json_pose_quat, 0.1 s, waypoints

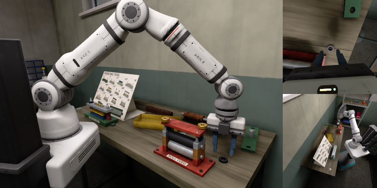R 91 -608 46, 0 1 -100, -34 -94 0, 42. Base. Camera -494 -453 402, 95 20 -25, 20 -98 -5
{"arm": {"position": [0.091, -0.608, 0.046], "rotation": [0.002, -0.985, 0.171, 0.003], "gripper": 0.042}, "base": [0.000, 0.000, 0.000]}

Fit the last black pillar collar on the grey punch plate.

{"arm": {"position": [0.093, -0.611, 0.022]}}
